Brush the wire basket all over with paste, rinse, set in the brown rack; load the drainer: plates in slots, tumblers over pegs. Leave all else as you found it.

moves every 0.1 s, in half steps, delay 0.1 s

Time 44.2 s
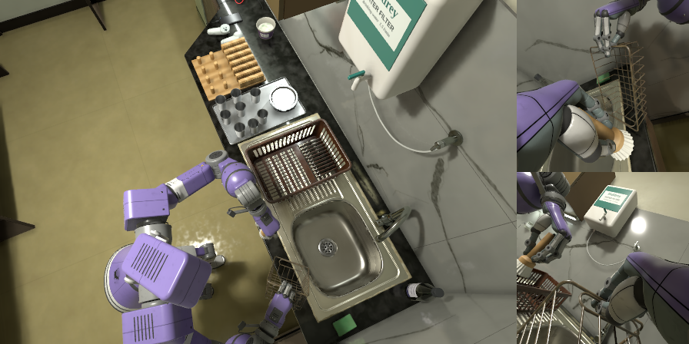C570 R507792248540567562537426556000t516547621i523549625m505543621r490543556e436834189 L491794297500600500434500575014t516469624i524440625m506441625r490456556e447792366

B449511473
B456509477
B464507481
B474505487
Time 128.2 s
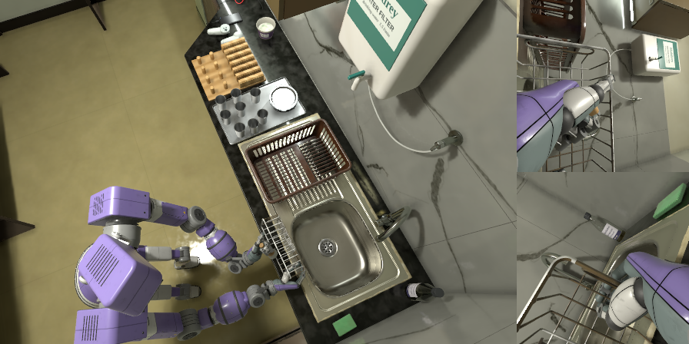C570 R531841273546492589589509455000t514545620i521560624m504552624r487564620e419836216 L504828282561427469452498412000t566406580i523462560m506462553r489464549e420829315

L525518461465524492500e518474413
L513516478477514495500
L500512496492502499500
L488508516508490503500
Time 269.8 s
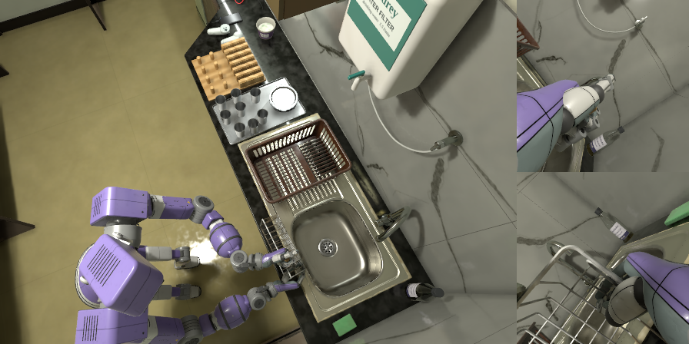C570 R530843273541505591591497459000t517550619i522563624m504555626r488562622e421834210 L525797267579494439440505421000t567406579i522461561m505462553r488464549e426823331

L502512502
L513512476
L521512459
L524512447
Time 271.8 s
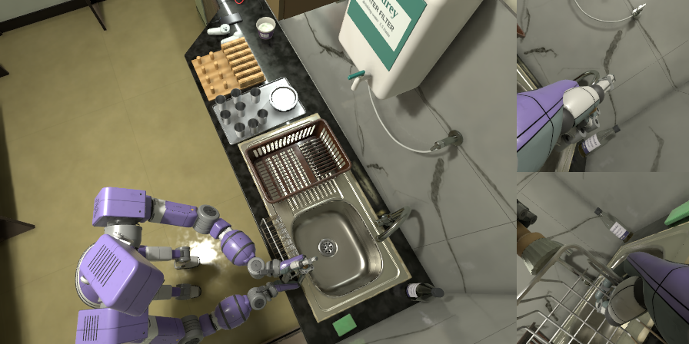C570 R531843273541505591591498459000t518550619i522563624m504555626r488562622e421834210 L543798258579493439439505421000t567406579i522461560m505462552r488464548e435814315

L498516500
hold
L500510500
hold
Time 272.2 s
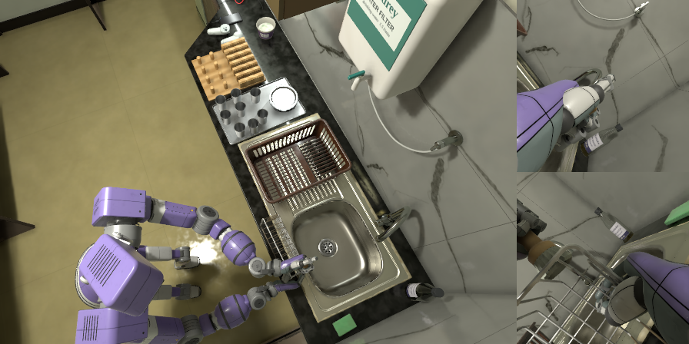C570 R530843273541505591591498459000t518550619i522563624m504555626r488562622e421834210 L543800259579493439439505421000t567406579i522461561m505462553r488464548e435814315

hold
L494510513
L487512526e492512529
L481512541
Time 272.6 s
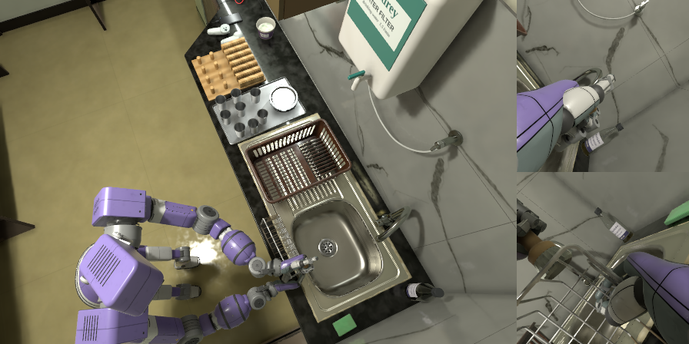C570 R530843273541505591591498459000t518550619i522563624m504555626r488562622e421834210 L542800260579494439439505421000t567406579i522461561m505462553r488464548e434815318

L478512549
L476510553
L475510556
L475508556
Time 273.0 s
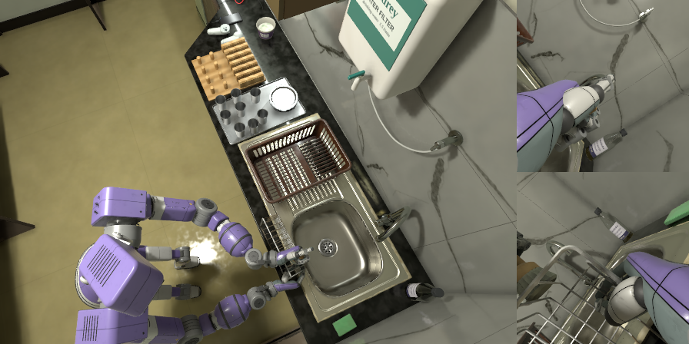C570 R530843273541505591591498459000t519550619i522563624m504555626r488562622e421834210 L538800269579493439439504421000t567406579i522460561m505462553r488464549e431818328

Rt504514493 L474508554
L474506552
L474506554e476506553
L476504551
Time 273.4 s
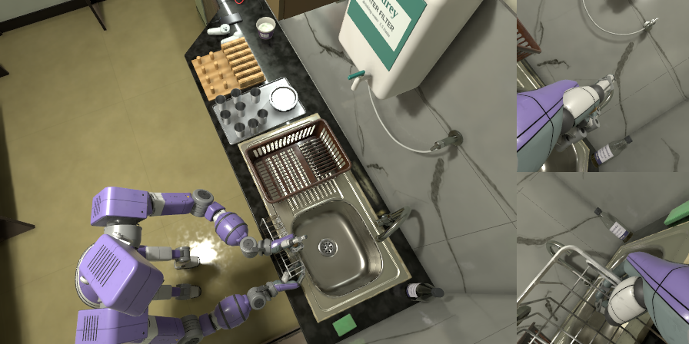C570 R530843273541505591591498459000t519550619i522563624m504555626r488562622e421834210 L533800280579493439439504421000t567406579i522460561m505462553r488464549e426820339

L474506552
L474504552
L474504554
L476502553
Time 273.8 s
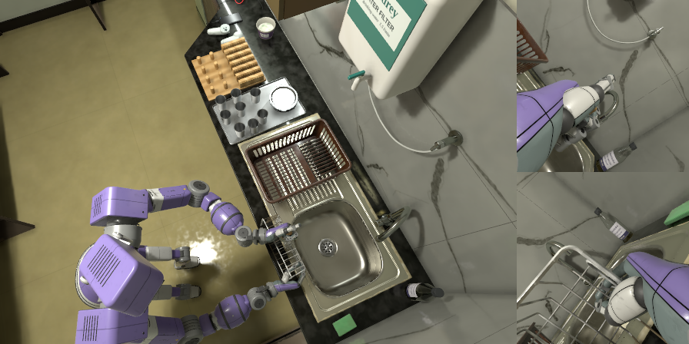C570 R531843273541505591591498459000t519550619i522563624m504555626r488562622e421834210 L528800291579493439440505420000t567406579i522461561m505462553r488464548e421820349

L476504551
L476500549
L476500549
L479496545
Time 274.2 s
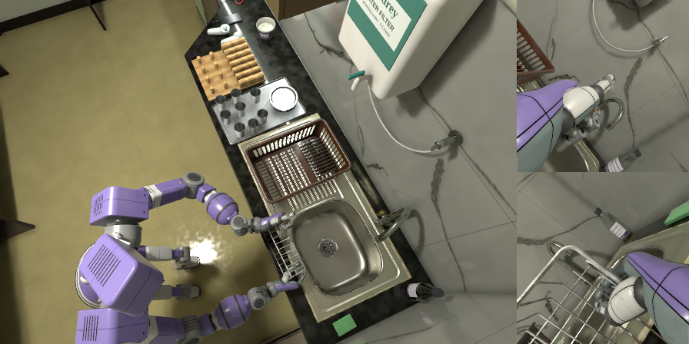C570 R531843273541505591591498459000t519550619i522563624m504555626r488562622e421834210 L523800302579493439440505420000t567406579i522461561m505462553r488464548e414820358

L485492528
Rt503514493 L503484494
L521480459
L532486434
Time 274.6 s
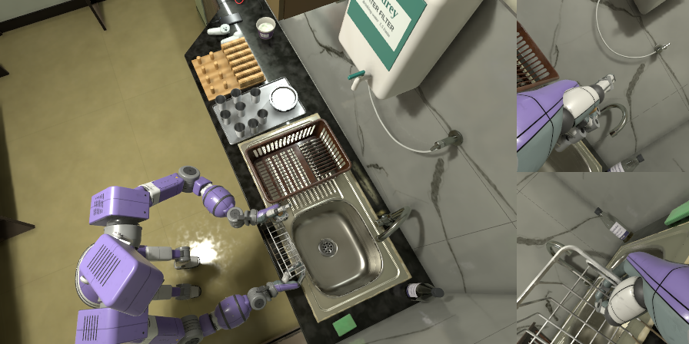C570 R531843273541505591591498459000t519550619i522563624m504555626r488562622e421834210 L522798305579493439439505421000t567406579i522461561m505462553r488464548e416819358

L535498423
L536502417e548500430
R500500500500500500500 L538502417e548494428
L538502417
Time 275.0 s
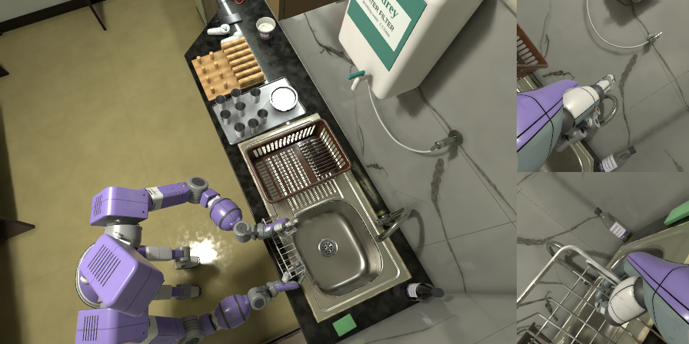C570 R531843273541505591591498459000t519550619i522563624m504555626r488562622e421834210 L530797288579493439439505421000t567406579i522461561m505462553r488464548e426819343

L536502419
Rt502514493r501493497 L536502417
L536502417
L533506423
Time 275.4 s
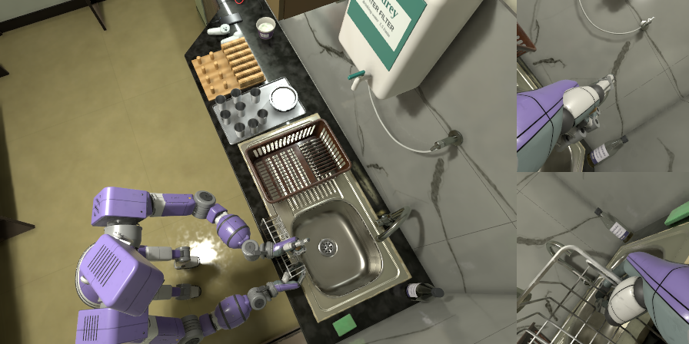C570 R531843273541505591591497459000t519550619i522563624m504555626r488562621e421834210 L538797270579493439439505421000t567406579i522461561m505462553r488464548e433816325

L528510434
L516516464
L501522494e501498494
L489516522
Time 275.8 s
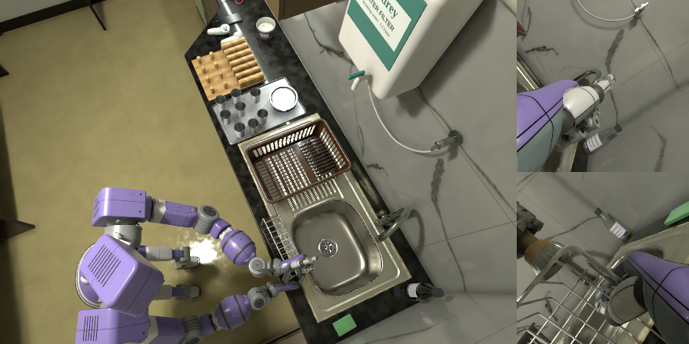C570 R531843273541505591591497459000t519550619i522563624m504555626r488562621e421834210 L543800259579492439440505420000t567406579i522461561m505462553r488464548e435813315

L481512541
Rt501514493r501494498 L476512551
L474510554
L475510556
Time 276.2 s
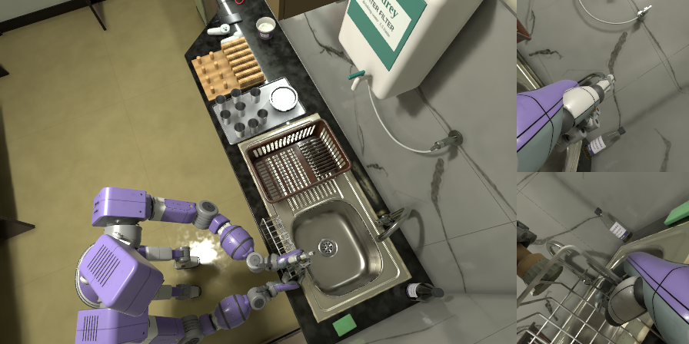C570 R530843273541505591591497459000t518550619i522563624m504555626r488562621e421834210 L540800266579493439440505420000t567406579i522460561m505462553r488464549e432817325

L475508556
L475508558
L475506556
L475506556e475506558
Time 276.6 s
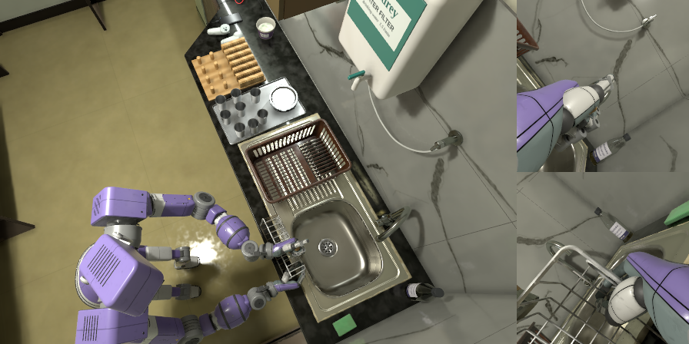C570 R530843273541505591591498459000t518550619i522563624m504555626r488562621e421834210 L535800277579493439440504420000t567406579i522460561m505462553r488464549e428820335

L476504549
L484506534
hold
Rt500514493 L497504504
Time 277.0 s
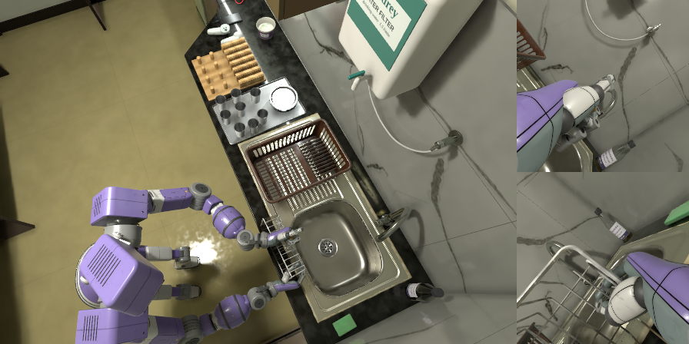C570 R531843273541505591591498459000t518550619i522563624m504555626r488562621e421834210 L531800285579493439440505420000t567406579i522461561m505462553r488464548e425820342

hold
L497504506
L489504524
L479504543
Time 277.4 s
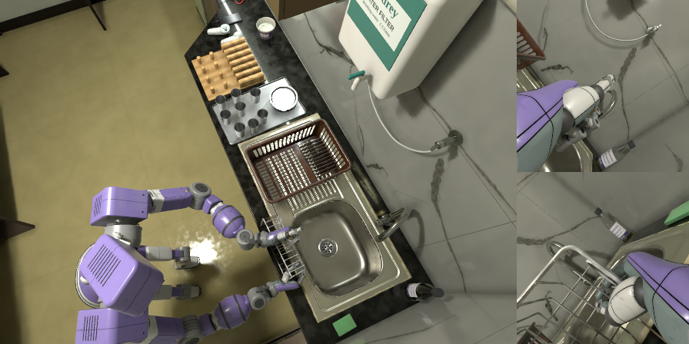C570 R531843273541505591591498459000t518550619i522563624m504555626r488562621e421834210 L531800286579493439440505421000t567406579i522461561m505462553r488464548e424820344

L474504552
L474502552
L476502551
L474500552
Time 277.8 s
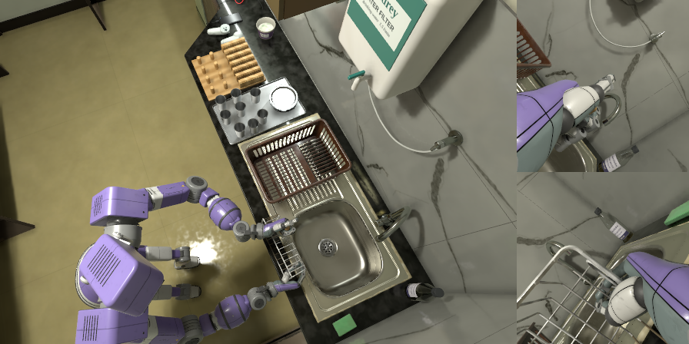C570 R531843273541505591591498459000t518550619i522563624m504555626r488562621e421834210 L526800296579493439440504420000t567406579i522461561m505462553r488464548e418820353

L474500552
L478498549
Rt499513493 L488488530
L499476504
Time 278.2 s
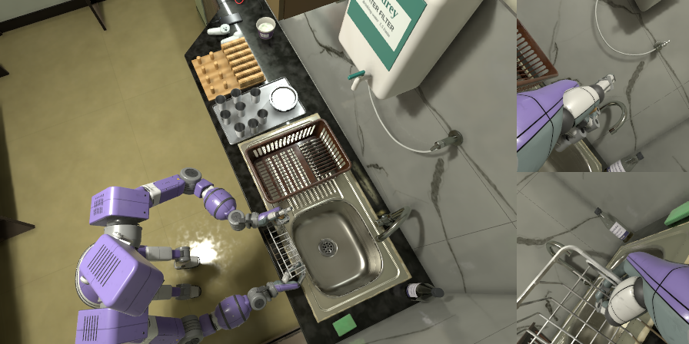C570 R531843273541505591591498459000t518550619i522563624m504555626r488562621e421834210 L522800306579493440440504420000t567406579i522461561m505462553r488464548e413819361

L516478466
L530492436
L536500419
L538502417
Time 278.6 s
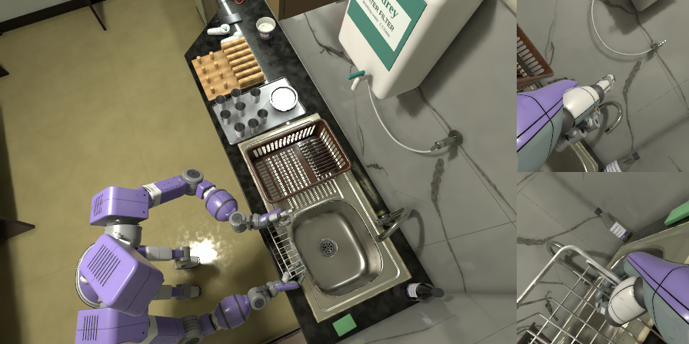C570 R531843273541505591591498459000t518550619i522563624m504555626r488562621e421834210 L526797298579493439439505421000t567406579i522461561m505462553r488464548e420819352

L538502419e546494428
L538502417
L536502417
L536504417
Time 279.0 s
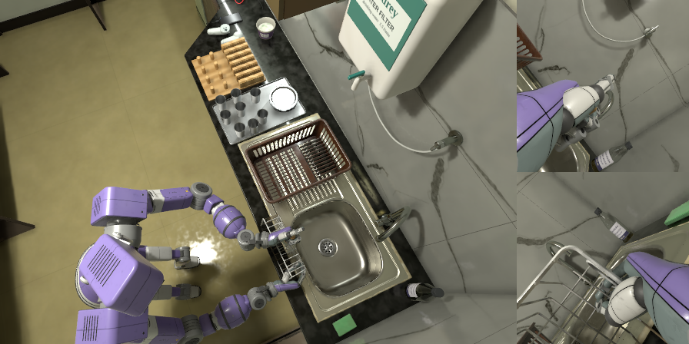C570 R531843273541505591591498459000t518550619i522563624m504555626r488562621e421834210 L534797280579493439439505421000t567406579i522461561m505462553r488464548e429818335

L536500417
Rt498513494 L535504423
L527512438
L515520460e511486458
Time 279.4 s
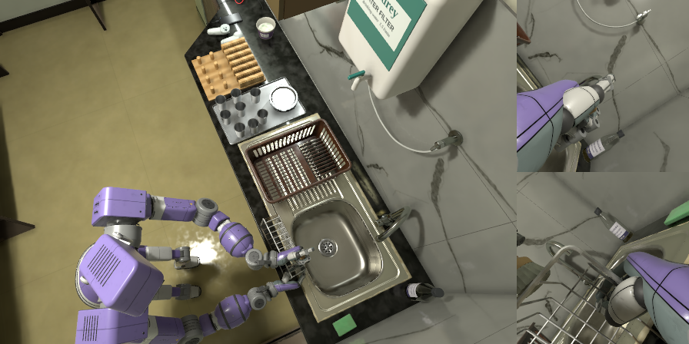C570 R531843273541505591591498459000t518550619i522563624m504555626r488562621e421834210 L542798262579492439439505421000t567406579i522461561m505462553r488464548e435814318

L503518490
L494512515
L484512534
L478510549
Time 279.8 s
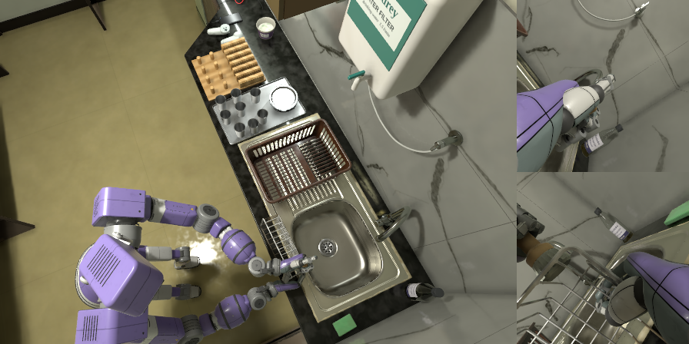C570 R530843273541505591591498459000t518550619i522563624m504555626r488562621e421834211 L542800261579493439439505421000t567406579i522461561m505462553r488464548e434814319

L476508553
L475508558
L475508556
L475508556
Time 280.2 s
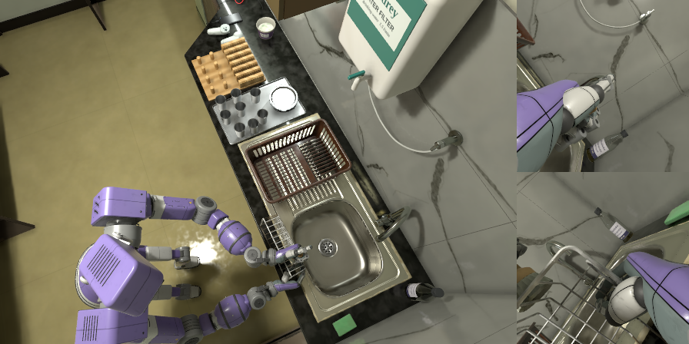C570 R530843273541505591591498459000t518550619i522563624m504555626r488562621e421834211 L537800271579493439440505420000t567406579i522460561m505462553r488464549e430818330

L474506554e477510557
Rt497514493 L475506556
L474504554
L474504554
